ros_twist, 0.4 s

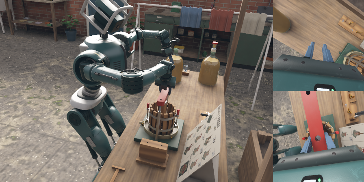R 403 3 284, 0 42 -91, 100 1 0, 40. L 366 416 322, 35 19 -91, 34 -94 -7, 28. Base. Camera 578 -1203 913, -24 85 -46, 95 30 5

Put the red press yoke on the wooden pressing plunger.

right_twist: {linear: {x: -0.001, y: 0.000, z: -0.012}, angular: {x: 0.00, y: 0.00, z: 0.00}}
right_gripper: {position: 0.030}
left_twist: {linear: {x: 0.000, y: 0.000, z: 0.000}, angular: {x: 0.00, y: 0.00, z: 0.00}}
left_gripper: {position: 0.028}
cmd_vel: {linear: {x: 0.000, y: 0.000}, angular: {z: 0.000}}
